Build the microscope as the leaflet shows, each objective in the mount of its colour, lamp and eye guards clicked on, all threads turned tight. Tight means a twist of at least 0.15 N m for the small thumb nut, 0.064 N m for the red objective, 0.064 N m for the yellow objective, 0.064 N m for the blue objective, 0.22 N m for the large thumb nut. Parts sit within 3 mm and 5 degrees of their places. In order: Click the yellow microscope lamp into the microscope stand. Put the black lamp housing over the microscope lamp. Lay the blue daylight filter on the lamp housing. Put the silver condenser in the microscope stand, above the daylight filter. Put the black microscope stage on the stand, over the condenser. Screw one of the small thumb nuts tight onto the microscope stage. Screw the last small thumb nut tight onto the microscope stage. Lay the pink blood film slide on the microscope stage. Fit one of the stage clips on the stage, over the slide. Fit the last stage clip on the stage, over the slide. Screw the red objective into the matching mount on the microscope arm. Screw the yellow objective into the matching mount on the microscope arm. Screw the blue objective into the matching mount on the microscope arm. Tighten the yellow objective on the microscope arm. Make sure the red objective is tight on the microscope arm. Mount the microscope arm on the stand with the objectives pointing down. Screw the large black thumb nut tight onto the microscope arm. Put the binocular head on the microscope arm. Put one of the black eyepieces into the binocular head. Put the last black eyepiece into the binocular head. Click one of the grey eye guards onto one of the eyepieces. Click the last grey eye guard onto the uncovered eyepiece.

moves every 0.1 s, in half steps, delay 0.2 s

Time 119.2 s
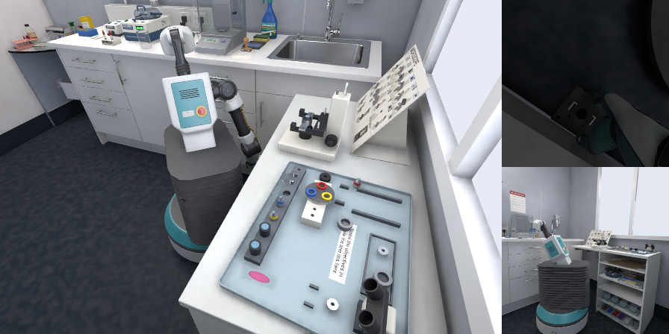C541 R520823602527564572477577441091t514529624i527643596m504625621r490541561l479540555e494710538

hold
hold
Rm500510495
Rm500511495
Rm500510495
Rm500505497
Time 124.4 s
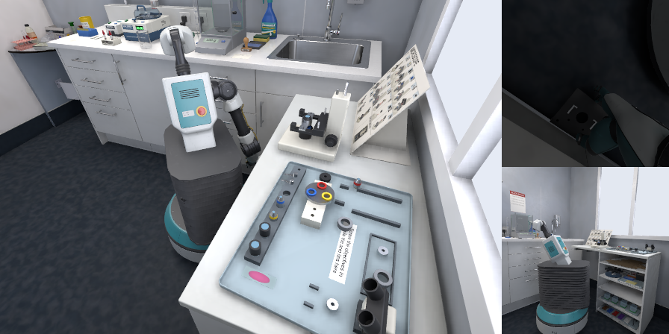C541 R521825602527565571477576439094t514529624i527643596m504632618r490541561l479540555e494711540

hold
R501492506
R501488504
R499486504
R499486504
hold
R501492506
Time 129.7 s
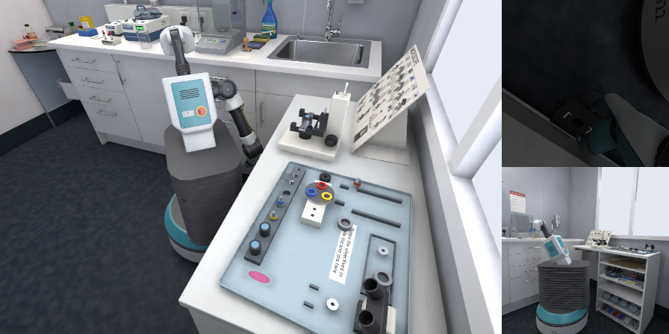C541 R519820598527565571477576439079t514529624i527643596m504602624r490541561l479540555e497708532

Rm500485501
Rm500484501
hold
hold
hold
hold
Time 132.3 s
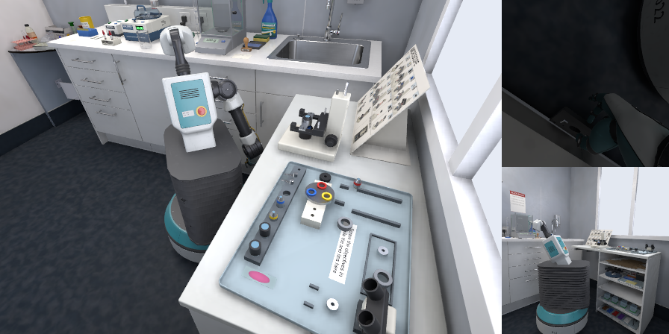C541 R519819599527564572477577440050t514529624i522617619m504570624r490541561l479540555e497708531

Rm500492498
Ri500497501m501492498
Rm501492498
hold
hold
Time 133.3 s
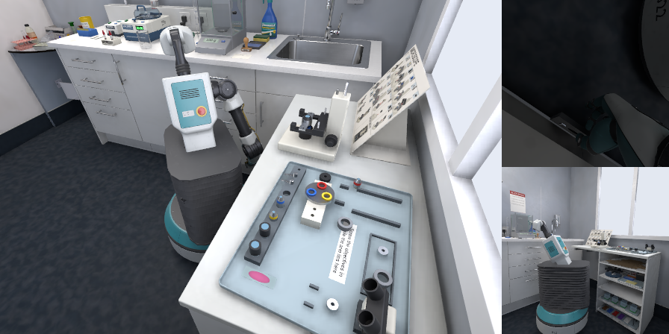C541 R519819599527564572477577440034t514529624i522599626m505555621r490541561l479540555e497708531

Ri500490501
hold
Ri500496500
Ri500495499
Ri500494499
Ri499494499
Ri499493498
Ri499493498
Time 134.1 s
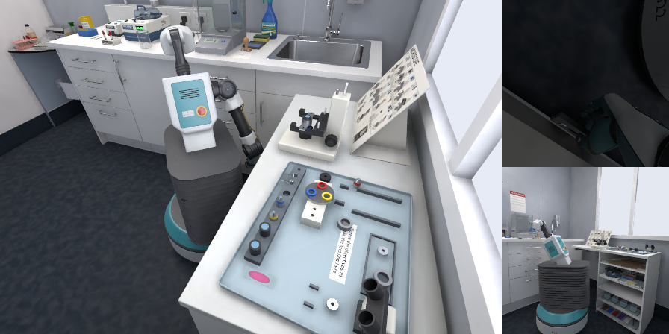C541 R519819599527564572477577440022t514529624i522576628m505555621r490541561l479540555e497708531

Ri500494498
Ri500490499
Ri500488499
hold
hold
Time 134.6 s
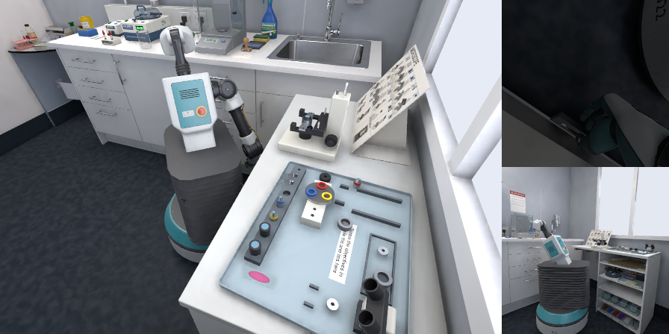C541 R519819599527564572477577440015t514529624i521562626m505555621r490541561l479540555e497708531

hold
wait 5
Rm500514501
Rm501512498
Ri500499500m501513499
Ri500498500m500508501
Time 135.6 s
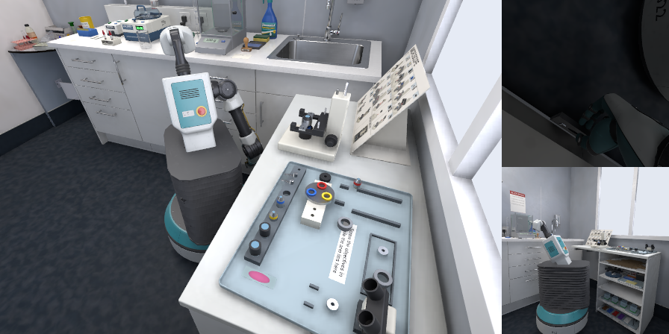C541 R519819599527564572477577440018t514529624i521558625m505564621r490541561l479540555e497708531

Ri501497500m500504502
Ri501496500m500500502
hold
Ri499498499m500499500
Ri498500499
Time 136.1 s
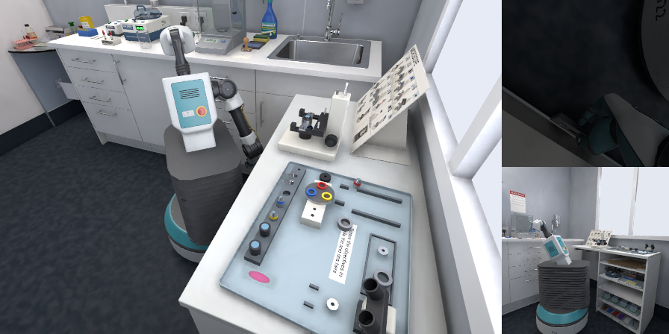C541 R519819599527564572477577440019t514529624i522555626m505570622r490541561l479540555e497708531

Ri498504499
Ri498505499
Ri499504499
Ri501501500
Ri503497501
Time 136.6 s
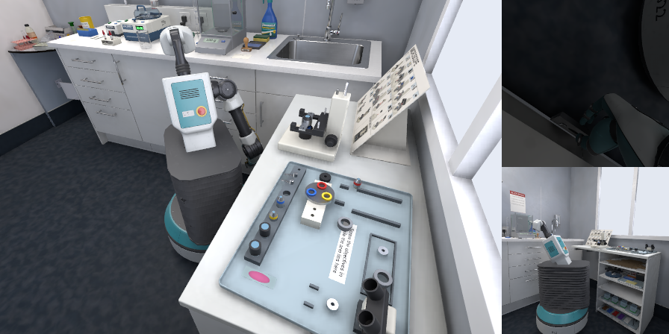C541 R519819599527564572477577440022t514529624i519560625m505570622r490541561l479540555e497708531

Ri503490500
R500498500i502489499
R500500502i500488498
R500502502i498493498
R501502504i497499499
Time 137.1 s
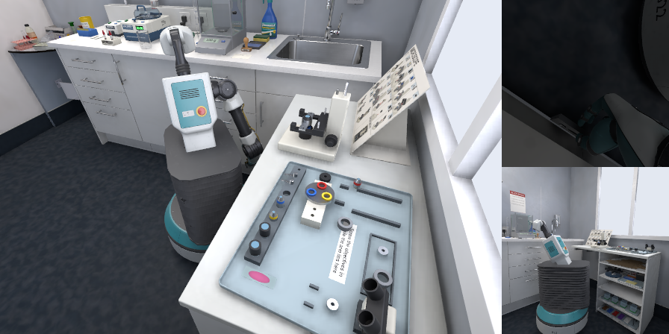C541 R519819599527564572477577440017t514529624i523551625m505570622r490541561l479540555e497708532

R501502504i497511501
R501502504i496511501
R499502504i496511500
Ri498510500
Ri503505501
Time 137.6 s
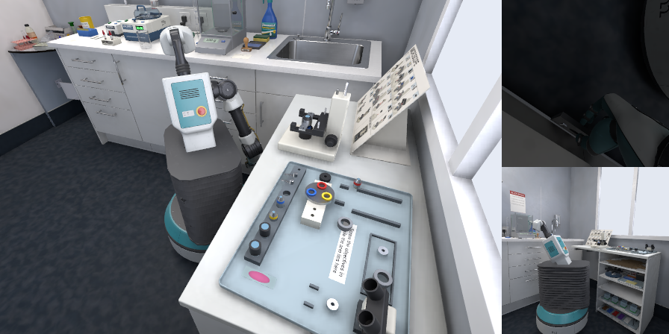C541 R520821600527564572477577440022t514528624i518560625m505570622r490541561l479540555e496709534

Ri505498501m500499500
Ri505489500m499499501
R500498500i504488500
R500502502i502488499m500499501
R499508504i499487497
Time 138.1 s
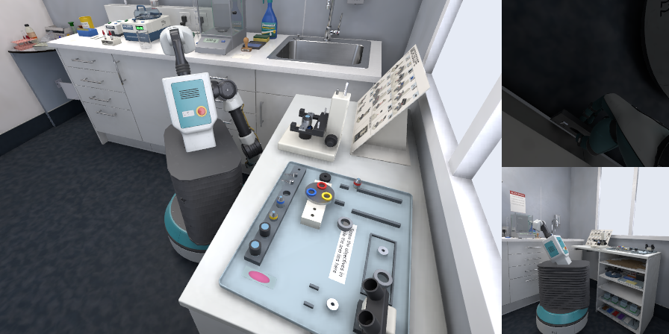C541 R520821600527564572477577440021t514529624i523559626m505570623r490541561l479540555e496709534

R497512504498500500500i496489496
R496514501i496499498
R494512503i497511501
R493510505500500502500i496511501
R495510503498500502500i496511500
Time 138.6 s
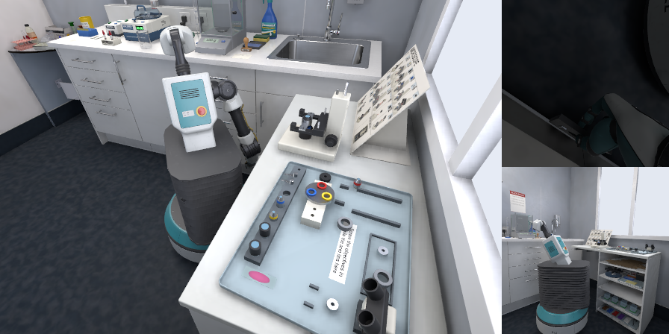C541 R519824601527565571477576440019t514528625i520553624m505569623r490541561l479540555e493711538

R495508503i498508500
R496506499i503502500
R498504500i505495501
hold
R500498500i503494500
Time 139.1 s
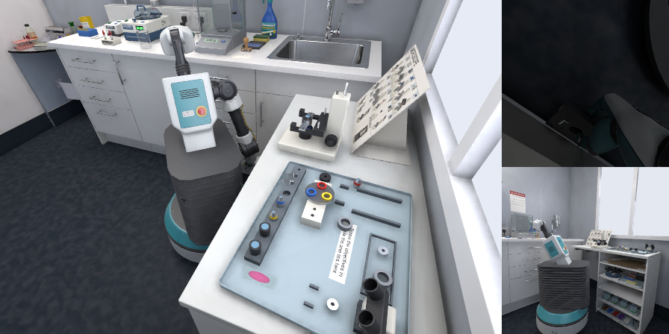C541 R518827601527566571477576439024t514529624i520566626m505569623r490541561l479540555e491712541

hold
Ri502498500
Ri502497500
Rt502519497i498503498m499488502
Rt507538486i497503499m500479490
Rt506534486i496485495m500479489
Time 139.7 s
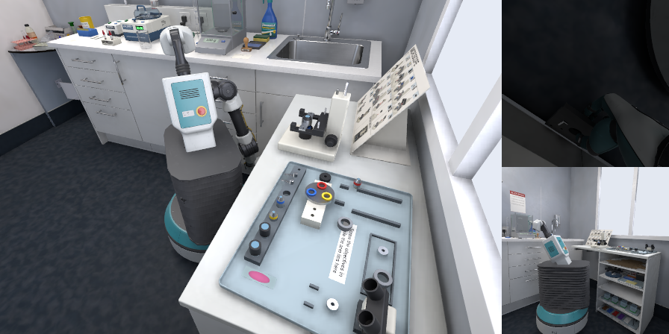C541 R518828601527566571477575439018t515532624i524562627m505567624r490541561l479540555e491712541

Rt507531481i498478491m501479488
Rt509542465m500480488
Rt510543461m503480488
Ri498481492m506480488
R500496500500500502500t509541463i498478491
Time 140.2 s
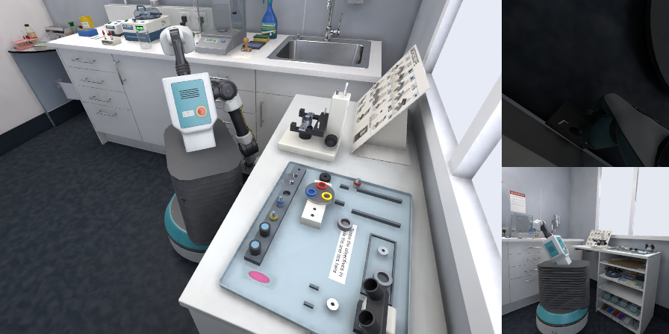C541 R518828601527566570477575438003t517546621i523564626m499563622r490541561l479540555e491712541

Rt508539465m505477487
hold
hold
R502494502
hold
